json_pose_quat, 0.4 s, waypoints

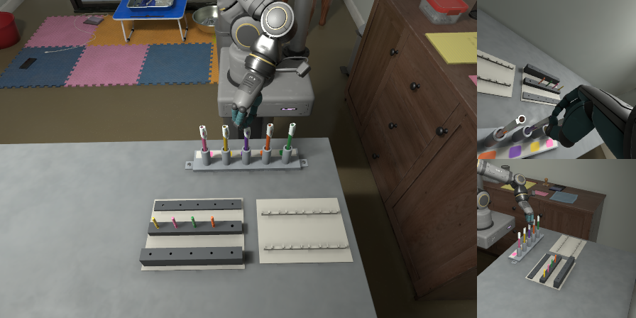R 385 -23 141, 8 -6 -100, 77 -64 10, 0, tips 15 30 91, 16 44 93, 6 37 54. Base. Camera 839 -30 602, -62 -1 -79, 0 100 -2
{"arm": {"position": [0.385, -0.023, 0.141], "rotation": [0.044, 0.904, 0.425, 0.022], "gripper": 0.000, "thumb": [0.015, 0.030, 0.091], "index": [0.016, 0.044, 0.093], "middle": [0.006, 0.037, 0.054]}, "base": [0.000, 0.000, 0.000]}

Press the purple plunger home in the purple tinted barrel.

{"arm": {"position": [0.384, -0.023, 0.135], "rotation": [0.044, 0.904, 0.424, 0.021], "thumb": [0.017, 0.047, 0.081], "index": [0.019, 0.029, 0.081], "middle": [0.006, 0.038, 0.053]}}
